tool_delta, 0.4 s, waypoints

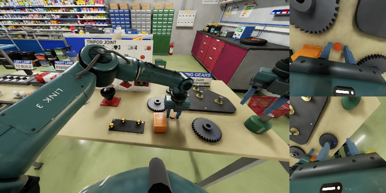R 395 242 247, 1 100 1, 70 0 -72, 55. L 150 407 336, -1 100 1, 99 1 -11, 40. Base. Camera 421, 0 63 77, 100 0 0

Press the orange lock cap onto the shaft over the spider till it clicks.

R500500500 L501500500500500500472 B500500500
